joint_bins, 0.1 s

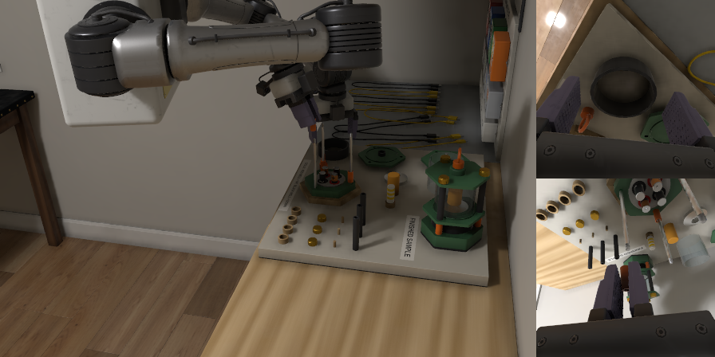R joints 92 -1 -106 118 71 -98 -27, 352 51 223, 37 -23 -90, 54 84 1, 11. L joints 50 58 -77 114 62 -79 -18, 413 287 77, 0 0 -100, 96 27 0, 94. Torso joints 535. Base. Camera 339 -1117 728, -6 87 -48, 100 4 -6

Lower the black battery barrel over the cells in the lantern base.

125 127 126 125 127 130 126 21 128 128 128 128 128 128 128 255 128 128 128 128
